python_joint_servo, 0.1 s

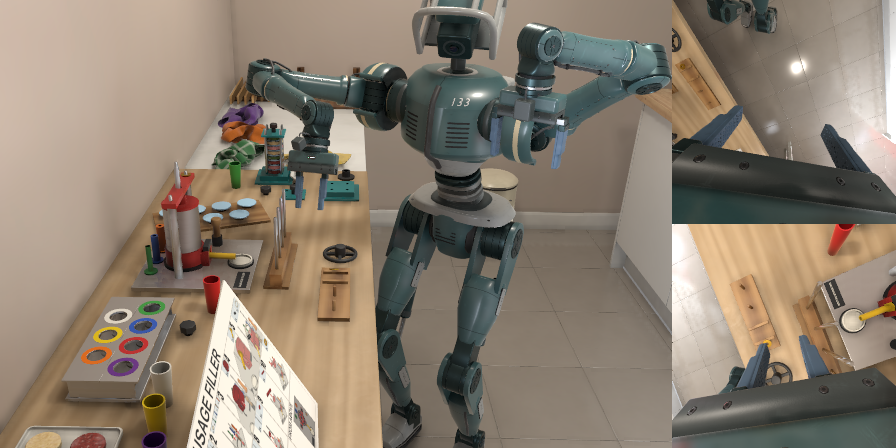R joints 106 48 -101 120 -99 69 49, 459 -137 179, 37 17 -92, 42 -91 0, 42. L joints -21 129 43 92 -52 102 -152, 400 338 389, 0 0 -100, 0 100 0, 110. Torso joints 409. Base. Camera 1588 772 826, -73 -53 -43, -60 80 1
right.servo_j([1.845, 0.841, -1.764, 2.093, -1.721, 1.211, 0.860])
right.gripper.move(0.042)
left.servo_j([-0.367, 2.251, 0.758, 1.611, -0.914, 1.788, -2.648])
left.gripper.move(0.110)
torso.move(0.409)
base.move(0.000, 0.000, 0.000)

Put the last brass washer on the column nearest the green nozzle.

right.servo_j([1.752, 0.792, -1.823, 2.134, -1.886, 1.101, 0.917])
right.gripper.move(0.044)
left.servo_j([-0.366, 2.253, 0.759, 1.608, -0.912, 1.790, -2.649])
torso.move(0.408)
